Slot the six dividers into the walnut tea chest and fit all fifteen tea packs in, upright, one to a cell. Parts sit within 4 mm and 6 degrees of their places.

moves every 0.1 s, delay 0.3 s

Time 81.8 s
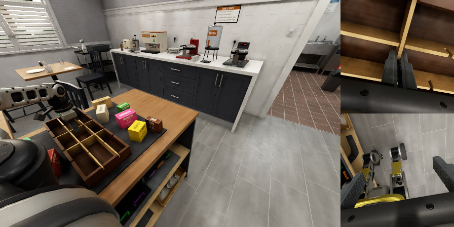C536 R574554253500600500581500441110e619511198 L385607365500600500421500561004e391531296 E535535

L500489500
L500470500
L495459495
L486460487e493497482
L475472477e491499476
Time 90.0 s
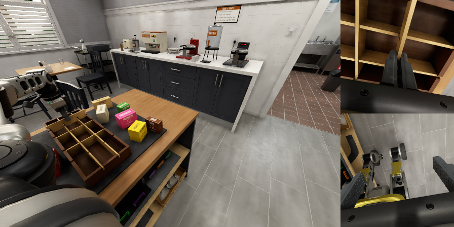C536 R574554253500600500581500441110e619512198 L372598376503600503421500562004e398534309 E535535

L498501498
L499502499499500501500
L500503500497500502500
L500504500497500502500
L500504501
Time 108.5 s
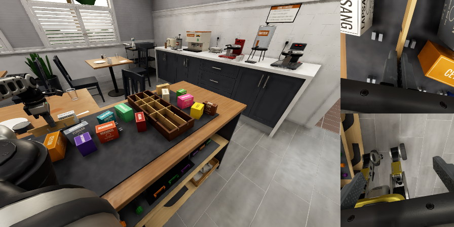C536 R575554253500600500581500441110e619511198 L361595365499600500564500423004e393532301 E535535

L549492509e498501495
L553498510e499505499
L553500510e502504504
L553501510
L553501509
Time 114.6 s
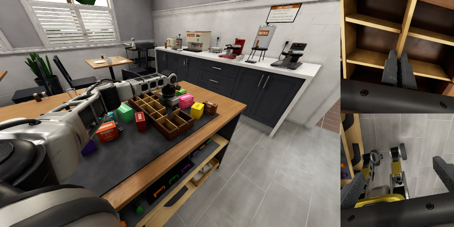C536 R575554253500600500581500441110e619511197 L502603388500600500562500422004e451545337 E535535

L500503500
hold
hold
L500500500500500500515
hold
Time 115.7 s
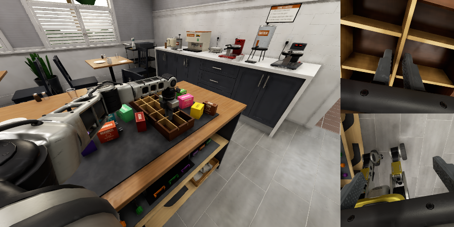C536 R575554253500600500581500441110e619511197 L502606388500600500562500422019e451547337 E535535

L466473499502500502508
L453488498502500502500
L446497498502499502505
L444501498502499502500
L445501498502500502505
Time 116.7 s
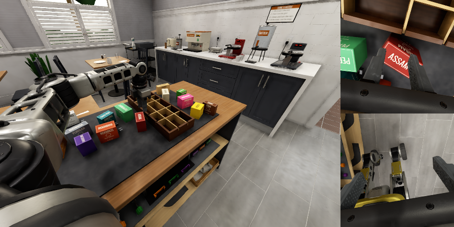C536 R575554253500600500581500441110e619511197 L464589387495600506563508422037e421539328 E535535

L444501498502500502505
L444500498502499502500
L445501498503499502504
L445501497503500502500
L445501497502500502500
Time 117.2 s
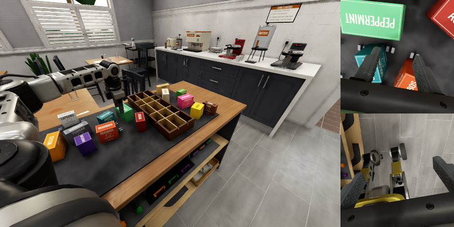C536 R575554253500600500581500441110e619511197 L433590386492599510563513423053e405536316 E535535

L445500498502500502500
L445501498502499502500
L445501498503499502500
L445500498503500502500e494500492
L445500497503500502500e496503495
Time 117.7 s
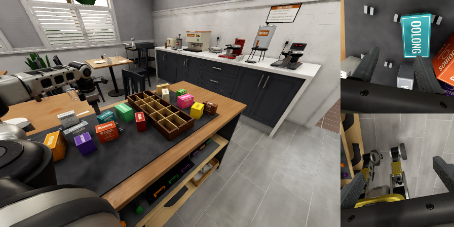C536 R575554253500600500581500441110e619511197 L403590385488598515563519424057e397532306 E535535

L447500498502499502500
L450501498502499502500
L459501498502500502500
L469500498502500502500
L482500499
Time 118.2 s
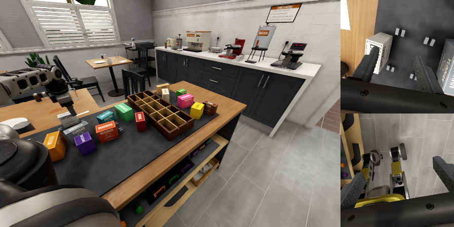C536 R575554253500600500581500441110e619511197 L373590384485597519563524426057e395532303 E535535

L493500500
hold
hold
hold
hold
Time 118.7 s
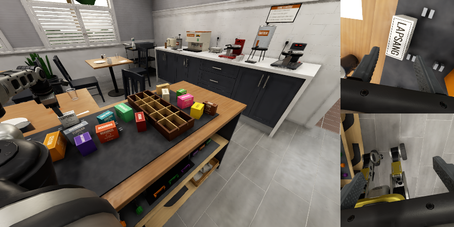C536 R575554253500600500581500441110e619511197 L358590384483596522563527427057e396533306 E535535

L503512508500500500497
L506522514
L505523513500500500497
L500517507
L498509503
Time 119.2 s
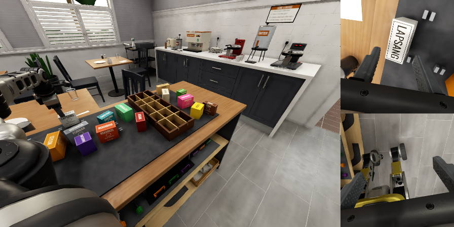C536 R575554253500600500581500441110e619511198 L360594386483596522563527427054e398533308 E535535

L499503501
hold
L500500499500500501497
hold
L500500500500500500497
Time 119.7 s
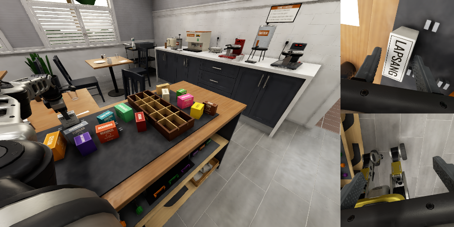C536 R575554253500600500581500441110e619511197 L360600389483596522563528427051e403537314 E535535

hold
L500500500500500500497
L500500500
L500500500500500500497
hold
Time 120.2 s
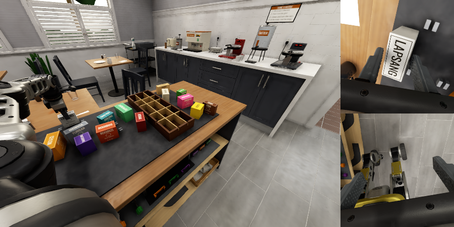C536 R575554253500600500581500441110e619511197 L360600389483596522562528427042e402536313 E535535

L500500500500500500497
hold
L500498500
L500486500
L500471500
L500458500500500499500
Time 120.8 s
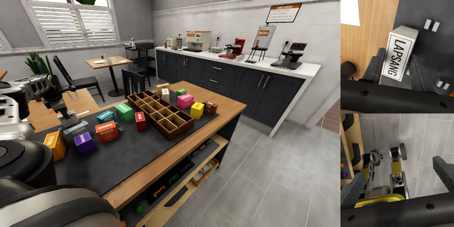C536 R575554253500600500581500441110e619511197 L360600389482596522562528427038e402536313 E535535

L503452500
L514458502500503500500
L526468504500507501497
L539481505500512501500
L548492506500516501500
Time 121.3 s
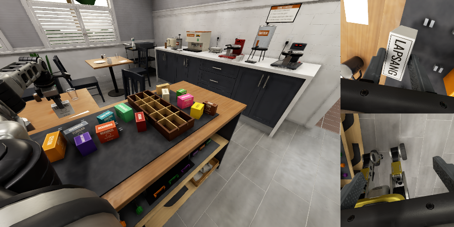C536 R575554253500600500581500441110e619511197 L361581389483596522562528427038e401533312 E535535

L554499507499518501500
L556501508499518500500
L557501508500518500500
L557500507500518500500
L557500507500518500500
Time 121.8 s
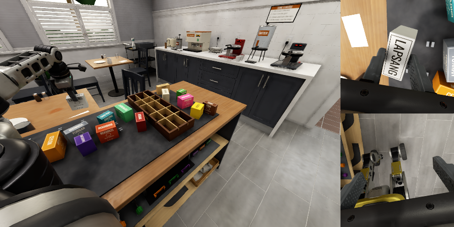C536 R575554253500600500581500441110e619511198 L385574392488596526540528413038e397532307 E535535

L557500508500518500500
L556500508500518501500
L556500507500517501500
L556500507500517500500
Re500500500 L556500507500518500500e518499518
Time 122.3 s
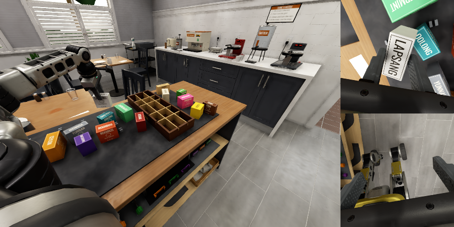C536 R575554253500600500581500441110e619511197 L416574395496596528508529405038e400533310 E535535

L557500507500518501500
L557498507501517501500
L556500506500517500500
L555500507500518500500
L556501507500518501500
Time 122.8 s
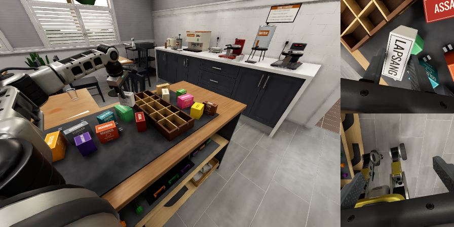C536 R575554253500600500581500441110e619511198 L448574399504596529476529407038e409533320 E535535

L556500506500518501500
L556500506500517500500
L556499507501517500500
L556500507501518501500
L553502506500517501500
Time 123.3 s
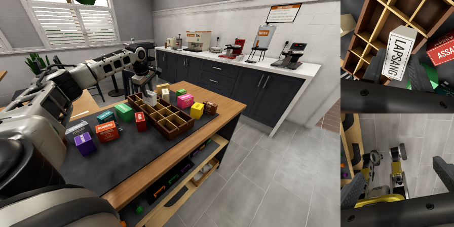C536 R575554253500600500581500441110e619511197 L478574402512596525446528420038e426534331 E535535

L543509504500513500500
L530516503501509500500
L514521502e511504502
L504519501500501500500
L500511500
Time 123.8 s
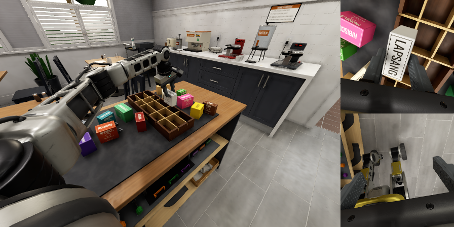C536 R574554253500600500581500441110e619511198 L505577404518596521425527439038e448534338 E535535

L500504499
hold
hold
L499504501
L499508502
L500507502
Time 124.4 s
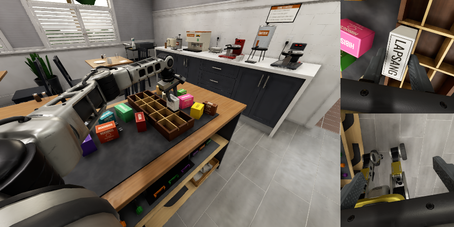C536 R575554253500600500581500441110e619512197 L508583405518596521424527441038e451537338 E535535

L502504501
L501503500
L501504500
L501503500
L502502499
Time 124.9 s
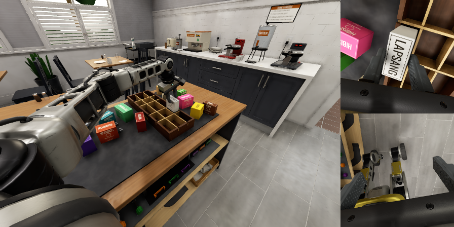C536 R575554253500600500581500441110e619512198 L508586405518596521424527441037e452538338 E535535

L501502500
L500504501500500499500
L499508501498500498500
L498513502497500497500
L498519502497500497500
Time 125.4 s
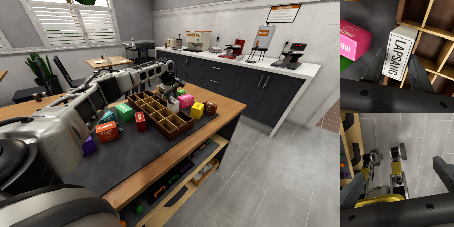C536 R575554253500600500581500441110e619512198 L508588405518596521424527441037e452539338 E535535

L498522501498500498500
L499517501499500499500
L500510500
hold
L500502500
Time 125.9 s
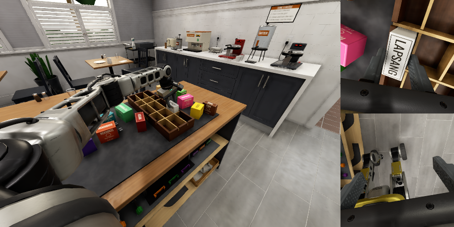C536 R575554253500600500581500441110e619511197 L507596406522596517425527440038e453542338 E535535

hold
hold
L500502500500500500509
hold
hold
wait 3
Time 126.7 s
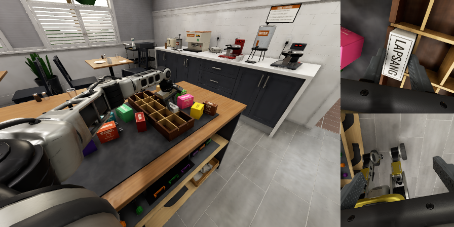C536 R575554253500600500581500441110e619512198 L507598406522596517425528440037e454543338 E535535

L498490500
L496472499
L490467498499496500500
L482479495498490500503
L475493494497485500504
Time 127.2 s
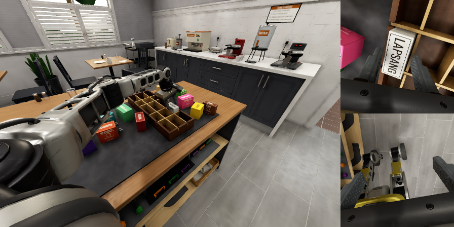C536 R575554253500600500581500441110e619512197 L507595406522596517425527440046e453543337 E535535

L471498494497482500500
L470500493497481500500
L469501492497481500500e473496493
L467502491496481500505
L467501491496481499500
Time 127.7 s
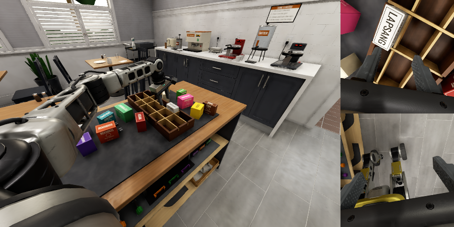C536 R575554253500600500581500441110e619511197 L495587403518597518442525423050e443539336 E535535

L467502492496481500500
L467502492497481500500
L467501491497481500504
L467501491496481500500
L467501492496481500500
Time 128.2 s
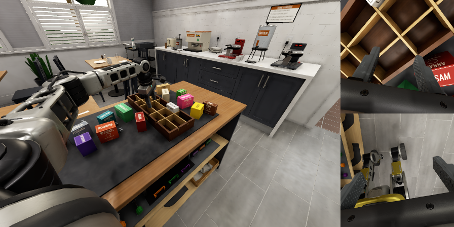C536 R575554253500600500581500441110e619511197 L477588399512598517474519405055e429538332 E535535

L467502492497481500500
L468502491497481500505
L467501491496481500500
L467501491496482500500
L468502491497482500500
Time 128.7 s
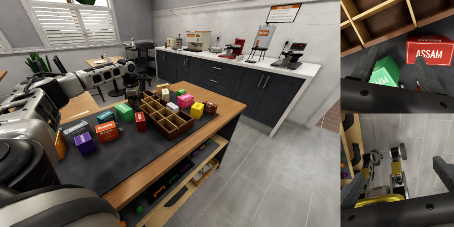C536 R575554253500600500581500441110e619511197 L459589394506599514510514401065e417538326 E535535

L468502491497481500500
L467501491497481500500
L467501491496481500500
L467501491496481500500
L468501492497481500500
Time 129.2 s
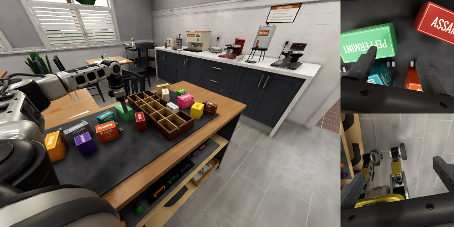C536 R575554253500600500581500441110e619511198 L441590390502600510544508410064e409536320 E535535

L468501491497481500500
L469501491497482500500
L471501492497483500500
L476501493497485500500
L482501495498489500500
